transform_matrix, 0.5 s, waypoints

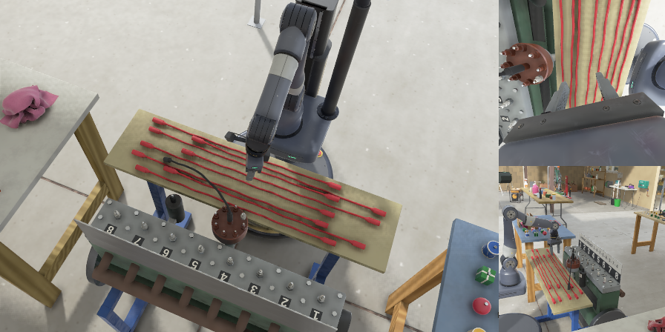R 418 -2 158, 4 -10 -99, -94 -35 0, 55. Base. Camera 1100 217 1419, -47 -15 -87, -37 93 4
matrix: 0.352 -0.935 0.038 0.418 -0.930 -0.354 -0.105 -0.002 0.111 0.001 -0.994 0.158; gripper: 0.055
base: 0.000 0.000 0.000

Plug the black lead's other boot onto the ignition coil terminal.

matrix: 0.807 -0.588 0.054 0.405 -0.586 -0.809 -0.044 -0.095 0.070 0.004 -0.998 0.147
